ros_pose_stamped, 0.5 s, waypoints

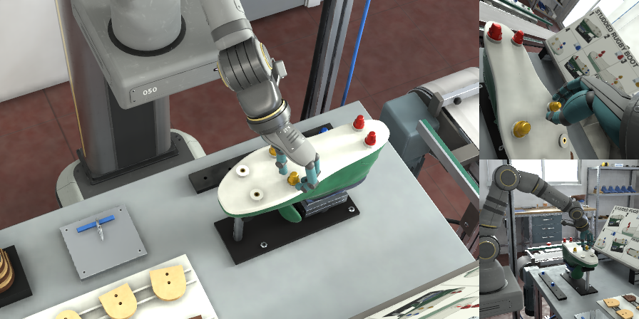R 526 61 196, -1 -2 -100, 91 42 -2, 23, tips 13 22 105, 20 57 105, 6 57 105. Base. Camera 1104 -370 1223, -51 29 -81, 44 90 5
pose: {position: {x: 0.5262, y: 0.0606, z: 0.1960}, orientation: {x: -0.540, y: -0.842, z: 0.010, w: 0.002}}
gripper: {position: 0.0229}
thumb: {thumb_x: 0.0127, thumb_y: 0.0215, thumb_z: 0.1049}
index: {index_x: 0.0203, index_y: 0.0571, index_z: 0.1048}
middle: {middle_x: 0.0058, middle_y: 0.0571, middle_z: 0.1054}
base: {forward: 0.0000, left: 0.0000, turn_left: 0.000}

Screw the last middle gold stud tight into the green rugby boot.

pose: {position: {x: 0.5280, y: 0.0603, z: 0.1979}, orientation: {x: -0.034, y: -0.999, z: 0.002, w: 0.001}}
gripper: {position: 0.0234}
thumb: {thumb_x: 0.0127, thumb_y: 0.0219, thumb_z: 0.1051}
middle: {middle_x: 0.0060, middle_y: 0.0562, middle_z: 0.1054}
